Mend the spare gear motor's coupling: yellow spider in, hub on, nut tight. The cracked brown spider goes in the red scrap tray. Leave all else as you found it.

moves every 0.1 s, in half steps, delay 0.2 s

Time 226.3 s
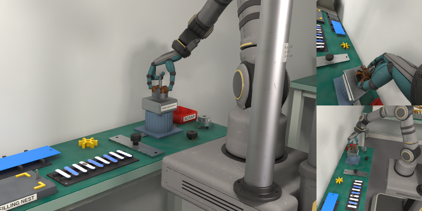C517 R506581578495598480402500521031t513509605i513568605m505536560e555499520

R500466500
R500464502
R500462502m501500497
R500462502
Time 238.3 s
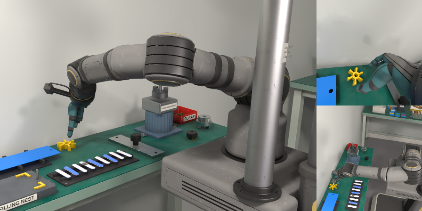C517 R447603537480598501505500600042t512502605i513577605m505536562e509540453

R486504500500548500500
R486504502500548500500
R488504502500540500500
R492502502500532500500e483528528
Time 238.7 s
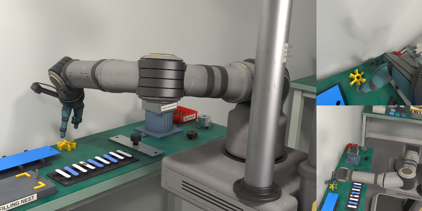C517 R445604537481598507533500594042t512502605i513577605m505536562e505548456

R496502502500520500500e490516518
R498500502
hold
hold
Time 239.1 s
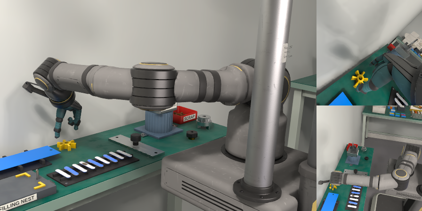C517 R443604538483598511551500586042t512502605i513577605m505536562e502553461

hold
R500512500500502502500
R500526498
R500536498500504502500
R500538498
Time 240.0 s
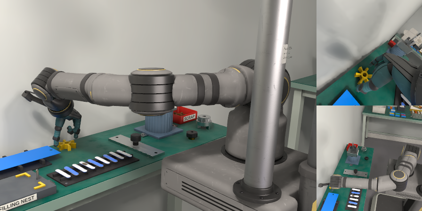C517 R443610537482598512555500584042t512502605i513577605m505536562e501556461

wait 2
R502500502
hold
Re496446516
Re497416526
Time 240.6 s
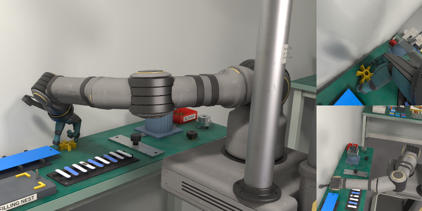C517 R443613537482598512555500584042t512502605i513577605m505536562e501556462

Re497404538
Re499418544
Re501426550
Re501436554
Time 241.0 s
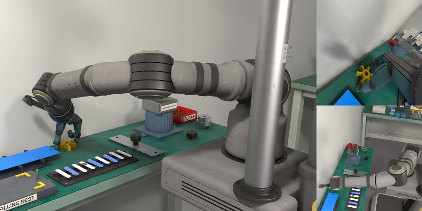C517 R443613537482598512555500583042t512502605i513577605m505536562e501546465

Re503442558
Re505450562
Re505456566
R500498502e507462570
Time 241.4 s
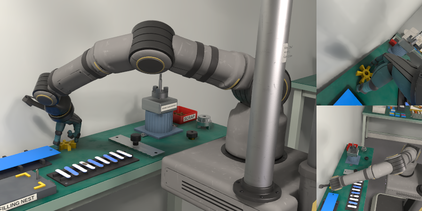C517 R443613537482598512555500584042t512502605i513577605m505536562e501534474

Re507468572
Re507478564
hold
hold
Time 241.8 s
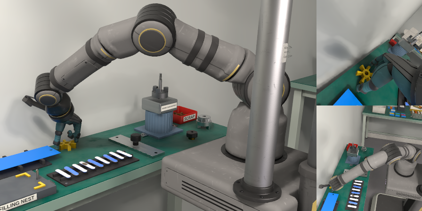C517 R443614537482598512555500584042t512502605i513577605m505536562e502527485

hold
hold
Ri500498500
Rt500504500i500495500
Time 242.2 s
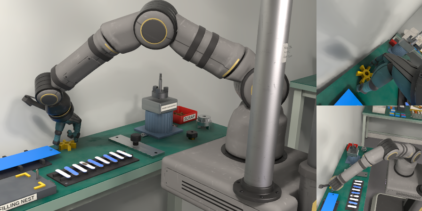C517 R443613537482598512555500584042t512502605i513577605m505536562e503526490

hold
Ri500495500
Rt500503500i500495500
Rt500503500i500495500
Rt500503500i500495500
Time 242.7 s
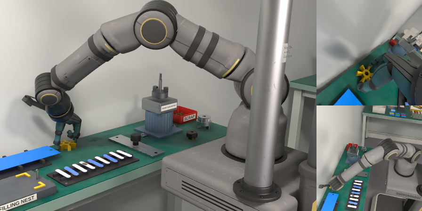C517 R443613537482598512555500584036t512506605i513572605m505536562e503526490

Rt501500500i500499500
Rt501506500i501493500m500500499
Rt501513499i501487498m500500497
Rt500517499i501484498
R502484502500498500500m500500497
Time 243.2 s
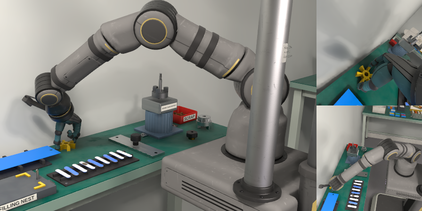C517 R443613537482598512555500584033t513507605i513569605m505536562e503526490

R502464502500492500500t500518498i501483498m500500497
R504440502500480500500i502483497
R504422504500468500500m501500497
R508414506500458500500
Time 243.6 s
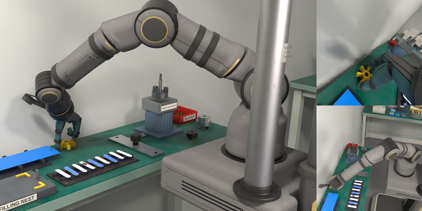C517 R443611537482598511554500584031t512508605i512567605m505536558e503524490

R512410510500454500500
R516410514500452500500t501518498m500500498
R522412516500454500500
R528416519500454500500
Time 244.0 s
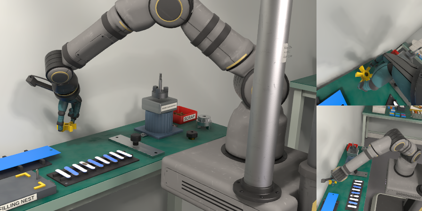C517 R444598538480598507534500594031t512508605i513567605m506536555e512513490

R534418523500454500500t502518498m500501499
R541422527500452500500
R545428533500452500500
R551434537500452498500
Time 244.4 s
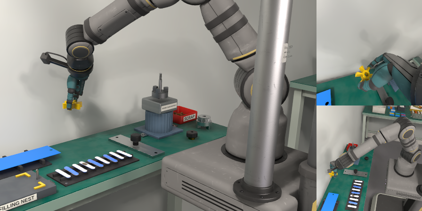C517 R448583540479598502507500600031t512508605i513567605m506537554e525502492

R557440539498454500500
R563448541498454500500
R567456545498452500500
R569464547500452500500
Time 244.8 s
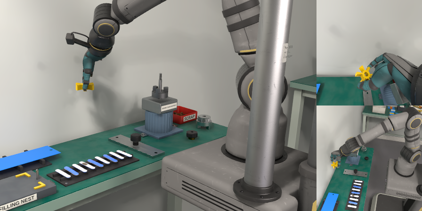C517 R456572546479598495479500598031t513508605i513567605m506537553e540495494

R571470549500452500500
R573476551502452500500
R575482550502452500500
R575488550500452500500
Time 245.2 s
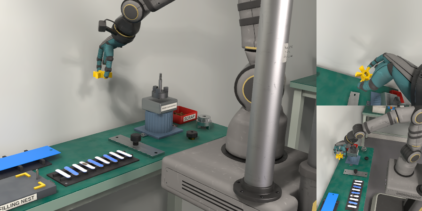C517 R467565553481598489453501588031t513508605i513567605m506537553e551492495

R573492551500452500500
R573496553500450500500
R573498553500450500500
R573502551502450502500
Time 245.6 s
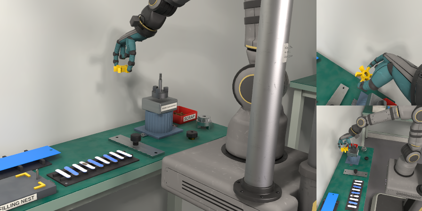C517 R480563561485598484431501572031t513508605i513567605m506537553e556491496

R573504551502450502500
R571508549500452502500
R571512549500454500500
R561512541500460500500
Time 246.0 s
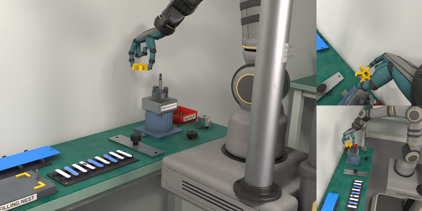C517 R493563570490598481413500550031t513508605i513567605m506537553e552492501

R549510533500468500500
R530506521500480500500
hold
R506502504
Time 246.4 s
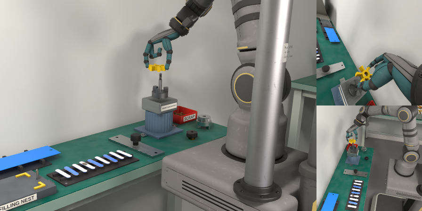C517 R504565577494598479404500527031t513508605i513567605m506537553e548496510

hold
hold
hold
hold
hold
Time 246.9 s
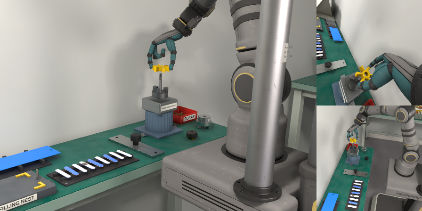C517 R506565578495598479403500523031t513508605i513567605m506537553e547496512

R498500500
hold
R498500500500498500500
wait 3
R500502500
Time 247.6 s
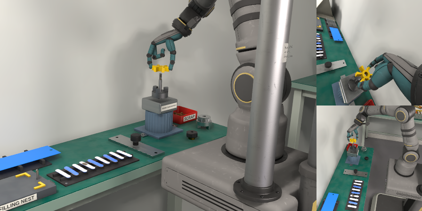C517 R505566578495598479403500523031t513508605i513567605m506537553e547496512

R502504498500502500500
R502506498
R502508500
R500512502
R500514502
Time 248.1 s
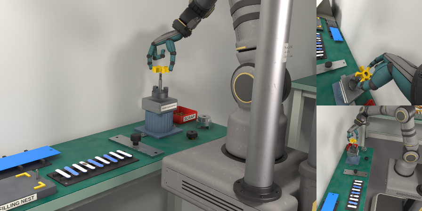C517 R506566578495598479403500523031t513508605i513567605m506537553e547496512

R500514500
R500514500
R500512500
R500512500
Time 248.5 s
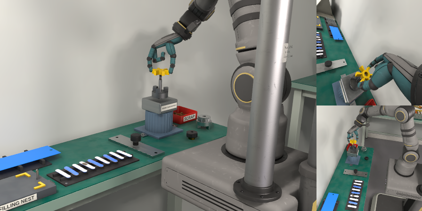C517 R506568578495598479403500523031t513508605i513567605m506537553e547497512

R500512502
R500514502
R500514502
R500514500
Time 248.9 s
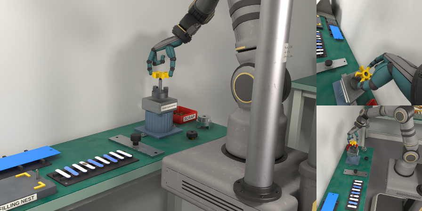C517 R506570578495598479403500523031t513508605i513567605m506537553e546497513

R500514500
R500514500
R500512500
R500512502
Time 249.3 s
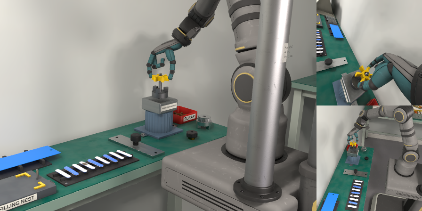C517 R506573578495598479403500523031t513508605i513567605m506537553e546497513

R500512502
R500514502
R500514500
R500514500
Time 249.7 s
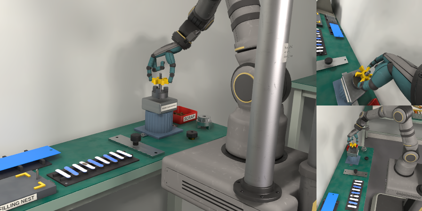C517 R506575578495598479403500523031t513508605i513567605m506537553e545498514

R500512500
R500512500
R500514500
R500514500
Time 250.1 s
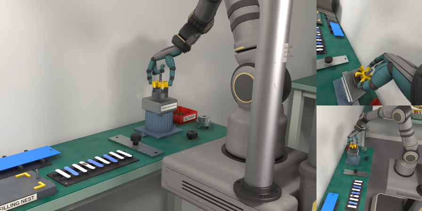C517 R506577578495598479403500523031t513508605i513567605m506537553e545498515

R500514500
R500512502
R500510502
hold
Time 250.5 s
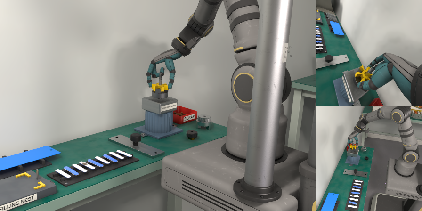C517 R506580578495598479403500523031t513508605i513567605m506537553e544499516

hold
hold
Rt501515498i501486498
Rt500506500i500494500
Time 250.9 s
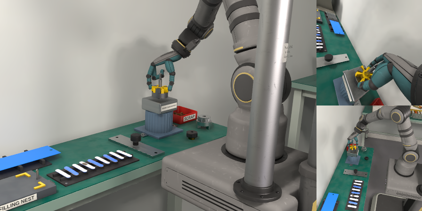C517 R506581578495598479403500523032t513508605i513567605m506537553e544499516

Rt500499500i500501500
R500496500t500499500i500501500
R500480500t500498500i500501500
R500458500t500498500i500502500
R500440500t500496500i500505500
R502430500t500495500i500508500m500499504
R508422502502500500500t500497500i500506500m500500505
